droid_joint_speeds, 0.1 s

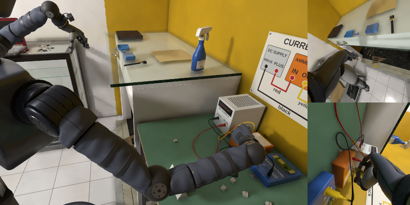R joints 13 49 34 59 87 -60 -136, 538 -717 84, 74 -50 -45, 56 83 0, 1, tips 19 35 106, 19 56 107, 7 45 62, -10 43 56, -22 42 51. L joints 100 49 -68 108 74 -97 55, 538 206 338, 0 0 -100, -100 0 0, 96, tips 15 12 123, 21 -106 124, 4 -106 125, -13 -107 122, -28 -104 102. Torso joints 703. Camera -150 -615 599, 76 39 -52, 47 -88 2

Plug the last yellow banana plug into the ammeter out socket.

[-0.05, -0.05, 0.04, 0.08, -0.02, 0.08, -0.14, 1.00, 0.000, 0.000, 0.000, 0.000, 0.000, 0.000, 0.000, 0.000, 0.000, 0.000, 0.000, 0.000, 0.000, 0.000, 0.000, 0.00, 0.00, 0.00, 0.00, 0.00, 0.00, 0.00, 0.00, 0.000, 0.000, 0.000, 0.000, 0.000, 0.000, 0.000, 0.000, 0.000, 0.000, 0.000, 0.000, 0.000, 0.000, 0.000, 0.000]
